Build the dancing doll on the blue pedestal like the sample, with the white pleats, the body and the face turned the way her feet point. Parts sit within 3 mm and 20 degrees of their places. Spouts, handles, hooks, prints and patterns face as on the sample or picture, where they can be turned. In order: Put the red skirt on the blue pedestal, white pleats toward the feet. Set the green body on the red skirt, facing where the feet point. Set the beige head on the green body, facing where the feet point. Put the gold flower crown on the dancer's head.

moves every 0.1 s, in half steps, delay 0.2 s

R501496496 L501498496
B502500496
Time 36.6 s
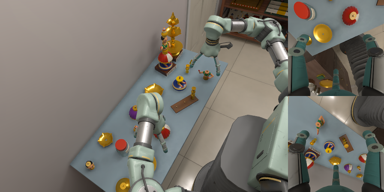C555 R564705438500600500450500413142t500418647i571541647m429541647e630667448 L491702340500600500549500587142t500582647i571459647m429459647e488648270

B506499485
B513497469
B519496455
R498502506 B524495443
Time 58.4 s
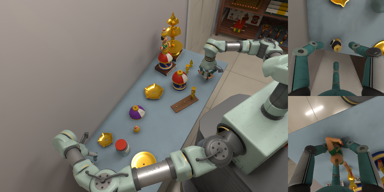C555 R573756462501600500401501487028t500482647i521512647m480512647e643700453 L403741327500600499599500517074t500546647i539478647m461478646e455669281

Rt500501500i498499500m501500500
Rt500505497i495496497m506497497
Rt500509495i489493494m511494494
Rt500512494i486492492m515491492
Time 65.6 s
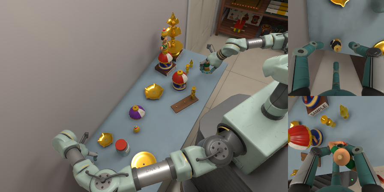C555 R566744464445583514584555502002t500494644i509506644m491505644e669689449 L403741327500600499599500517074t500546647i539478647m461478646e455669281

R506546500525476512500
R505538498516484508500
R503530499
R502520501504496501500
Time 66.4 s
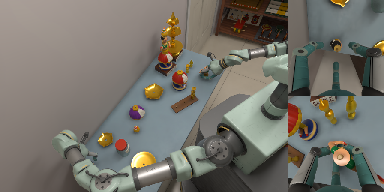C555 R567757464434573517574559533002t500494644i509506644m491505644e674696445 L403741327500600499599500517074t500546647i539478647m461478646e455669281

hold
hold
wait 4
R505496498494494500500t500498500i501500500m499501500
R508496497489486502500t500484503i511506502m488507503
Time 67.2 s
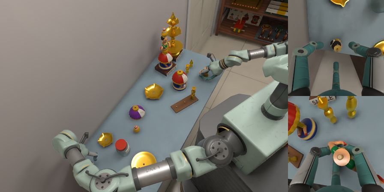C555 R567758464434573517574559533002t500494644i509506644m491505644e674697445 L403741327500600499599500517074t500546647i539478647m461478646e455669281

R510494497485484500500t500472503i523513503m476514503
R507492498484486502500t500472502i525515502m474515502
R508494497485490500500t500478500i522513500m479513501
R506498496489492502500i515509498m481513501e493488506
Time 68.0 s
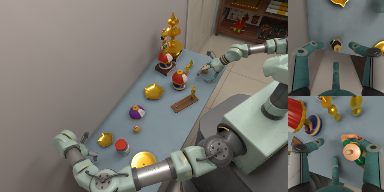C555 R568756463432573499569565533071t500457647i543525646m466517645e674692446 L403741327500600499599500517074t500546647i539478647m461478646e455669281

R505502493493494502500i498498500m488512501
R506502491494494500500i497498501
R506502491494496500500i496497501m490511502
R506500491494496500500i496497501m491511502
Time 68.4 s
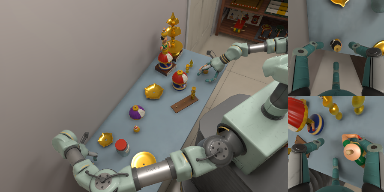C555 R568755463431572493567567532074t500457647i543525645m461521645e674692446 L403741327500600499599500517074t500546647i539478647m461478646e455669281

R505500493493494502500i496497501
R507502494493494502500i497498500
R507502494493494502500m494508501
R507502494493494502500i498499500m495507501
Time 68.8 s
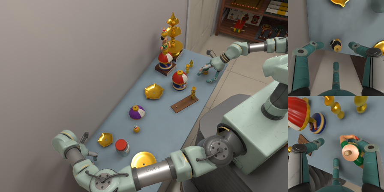C555 R569754462431571489566569531073t500457647i538522647m459524646e673692446 L403741327500600499599500517074t500546647i539478647m461478646e455669281

R507500494493492502500
R507500494493492502500m497505501
R506498496495492502500m498504501
R506498496495494502500m499503501
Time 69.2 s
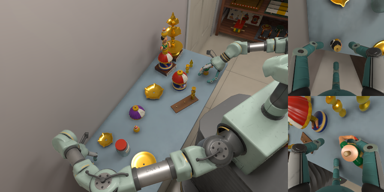C555 R569754461431570483564571530073t500457647i536521647m458525647e673693446 L403741327500600499599500517074t500546647i539478647m461478646e455669281

R503498497497496503500i501500500m500502500
R503498497m500501500
Ri501501500m501500500
Rm502499500
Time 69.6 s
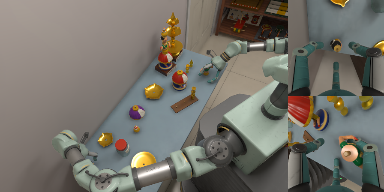C555 R570754461430568479562573530073t500457647i536521647m459526648e673693446 L403741327500600499599500517074t500546647i539478647m461478646e455669281

Rm502498499
Ri501500500m503496499
hold
hold
R500498500496502499500
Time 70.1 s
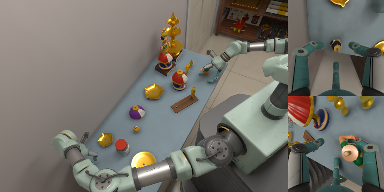C555 R570754460430568478562573530071t500457647i537522647m462523647e673694446 L403741327500600499599500517074t500546647i539478647m461478646e455669281

R498498499491504496500
R496500499488504493500
R496500499488504493500
R496500500488506493500
R496498500487504495500
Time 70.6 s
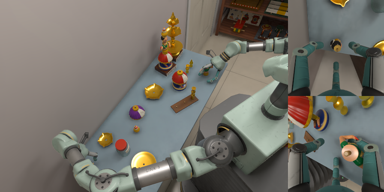C555 R569754460431569477563573526071t500457647i537522647m462522647e672694446 L403741327500600499599500517074t500546647i539478647m461478646e455669281

R497498501491500494500
R501498503497496497500
R504498501500494496500
R504498501501492498500
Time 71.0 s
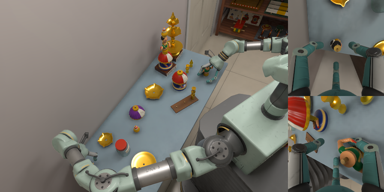C555 R568755460433569473567572519070t500457647i537521647m462522647e669694448 L403741327500600499599500517074t500546647i539478647m461478646e455669281

R503498503501492496500
R503498503501492498500
R505498504503494499500
R509498504504498501500
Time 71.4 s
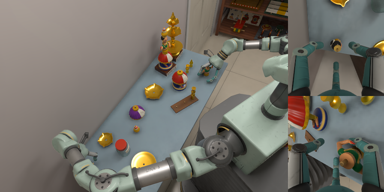C555 R569755461436571470567571522070t500457647i537521647m462522647e668693448 L403741327500600499599500517074t500546647i539478647m461478646e455669281

R511498504505500504500
R511498504506502507500
R509498504506502507500
R509498504
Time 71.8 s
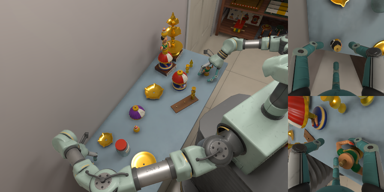C555 R569755462436571470567570525070t500457647i537521647m462522647e668693448 L403741327500600499599500517074t500546647i539478647m461478646e455669281

R509496506501496503500
R507496509499492502500
R507494509497490501500
R506494511498488499500
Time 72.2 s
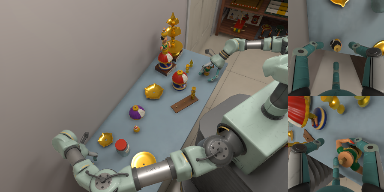C555 R571755463434570472565571527070t500457647i537521647m462522647e670694448 L403741327500600499599500517074t500546647i539478647m461478646e455669281

R507494509498488499500
R505494509498488499500
R504496506497492501500
hold
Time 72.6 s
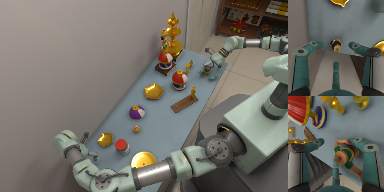C555 R572754465436570467563572530070t500457647i537521647m462522647e667694448 L403741327500600499599500517074t500546647i539478647m461478646e455669281

hold
hold
hold
hold
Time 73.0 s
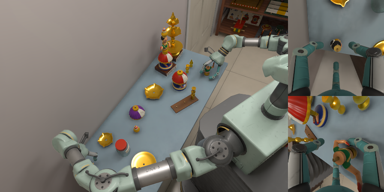C555 R572754465437569464561572532070t500457647i537521647m462522647e666694449 L403741327500600499599500517074t500546647i539478647m461478646e455669281

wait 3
R504498506500498494500
R504496512501496486500
R506494517502496479500
R506492517504494478500
R508490518508494475500
R507486516509492476500
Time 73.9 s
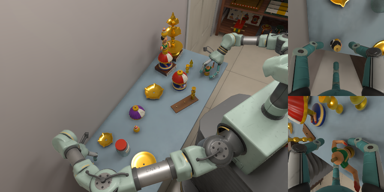C555 R572754467443573463565568533070t500457647i537521647m462522647e663692451 L403741327500600499599500517074t500546647i539478647m461478646e455669281

R508482514515490474500
R507478509518488475500
R507474505523484475500
R507472503525482475500
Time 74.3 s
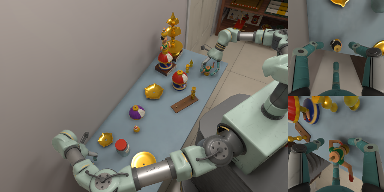C555 R574752470456583465573556539070t500457647i537521647m462522647e658687453 L403741327500600499599500517074t500546647i539478647m461478646e455669281

R507468498527480476500
R505466498528478477500
R505464498530478478500
R504464495530476478500
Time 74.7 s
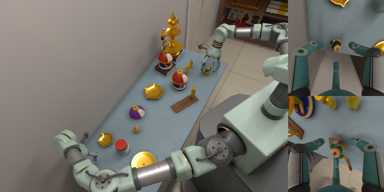C555 R575748471472592474575538554070t500457647i537521647m462522647e653679455 L403741327500600499599500517074t500546647i539478647m461478646e455669281

R504466495528476479500
R505468493525476480500
R504470495523478481500
R504474495520482482500
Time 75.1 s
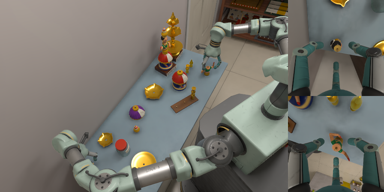C555 R576743471486598486571519567070t500457647i537521647m462522647e649671456 L403741327500600499599500517074t500546647i539478647m461478646e455669281

R503482497513488488500
R503490497
hold
hold
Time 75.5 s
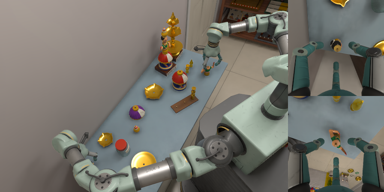C555 R577739471500600500563501578070t500457647i537521647m462522647e645664456 L403741327500600499599500517074t500546647i539478647m461478646e455669281

hold
hold
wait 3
R503516499t500508500i492496500m507495500
R503536499t500512500i489494500m510494500
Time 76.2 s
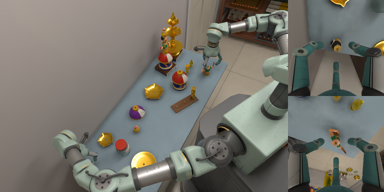C555 R577738471500600500562500578070t500457647i537521647m462522647e644664456 L403741327500600499599500517074t500546647i539478647m461478646e455669281

R503566497t500512500i489494500m511494500
R503582497t500512500i489494500m511494500
R503578499t500512500i489494500m511494500
R503560499t500512500i489494500m511493500
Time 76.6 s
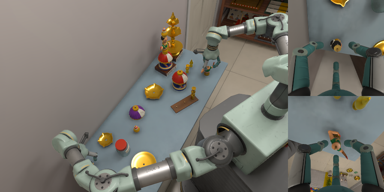C555 R577746471500600500562500578047t500470647i527516647m472516647e644667457 L403741327500600499599500517074t500546647i539478647m461478646e455669281

R503534499t500502499i497498498m504498498
Rt500506497i492495496m508495496
Rt500501499i498499499m502499499
Rt500505500i494497499m506497499
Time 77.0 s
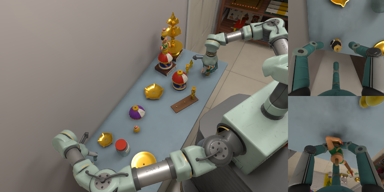C555 R577756470500600500562500578025t500480646i518510646m482510646e643674457 L403741327500600499599500517074t500546647i539478647m461478646e455669281

Rt500508498i490495497m510495497
Ri489494495m511494495
Rt500509496i488493494m512493494
Rt500510495i487492493m514493493
hold
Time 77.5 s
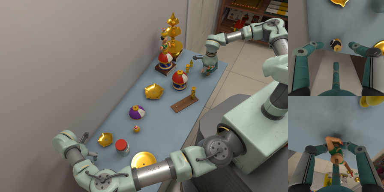C555 R577756470500600500562500578021t500482646i516510646m484509646e643674457 L403741327500600499599500517074t500546647i539478647m461478646e455669281

hold
hold
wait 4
R503486499
R503470499500502500500
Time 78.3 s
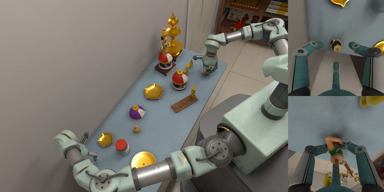C555 R577756470500600500562500578020t500483646i516509646m484509646e643674457 L403741327500600499599500517074t500546647i539478647m461478646e455669281

R500448500500512500500
R501434498500524500500
R499434497500536500500
R499440497500542500500
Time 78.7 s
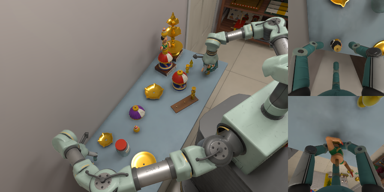C555 R577752471500600500564500577020t500483646i516509646m484509646e643672457 L403741327500600499599500517074t500546647i539478647m461478646e455669281

R497448497500546500500
R498450495500548500500
R496450494498548499500t500509496m514494493
R494450493500548500500
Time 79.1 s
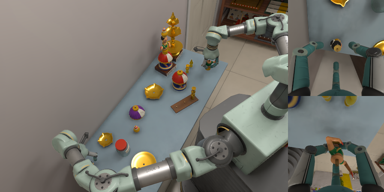C555 R576742470500600500580499560020t500483646i516509646m484509646e644667457 L403741327500600499599500517074t500546647i539478647m461478646e455669281

R490452492500548500500
R489454489500548500500
R487454489500548500500
R486456486500548500500
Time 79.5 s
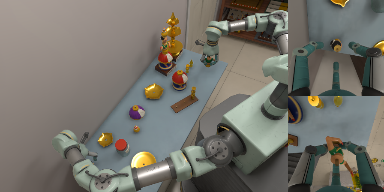C555 R575733469501600500594499534020t500483646i516509646m484509646e643663457 L403741327500600499599500517074t500546647i539478647m461478646e455669281

R482458485500548500500
R479462483499548502500
R474466479499546502500
R472470478500546500500e470486499
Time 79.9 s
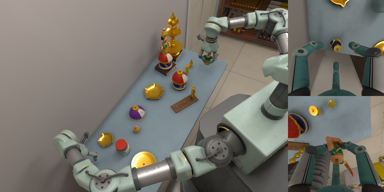C555 R572726467501600500600499505020t500483646i516509646m484509646e641660456 L403741327500600499599500517074t500546647i539478647m461478646e455669281

R469476475500548500500e464486499
R467480474500548500500e460492499
R465486474500548500500
R463486473500548500500i486493493m514494493
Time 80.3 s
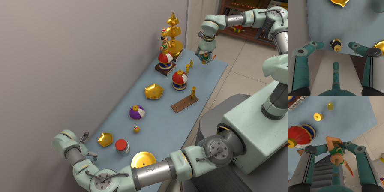C555 R567721464500600500597500477020t500483646i516509646m484509646e637658456 L403741327500600499599500517074t500546647i539478647m461478646e455669281

R463488473500548500500
R463488473499548502500
R465488474499548502500
R465488474499548502500
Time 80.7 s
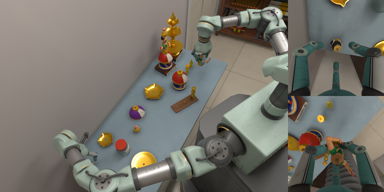C555 R560719459501600500587499450020t500483646i516509646m484509646e630658456 L403741327500600499599500517074t500546647i539478647m461478646e455669281

R465488475500548500500
R463488475500548500500
R462488477500548500500
R462488477500548500500
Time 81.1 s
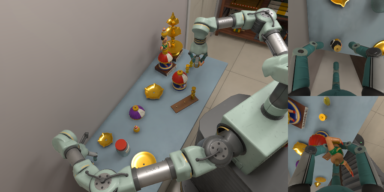C555 R553717455500600499568500427020t500483646i516509646m484509646e624658456 L403741327500600499599500517074t500546647i539478647m461478646e455669281

R462488477500548500500
R461486478500548500500
R460488480500548500500
R460488482500548500500
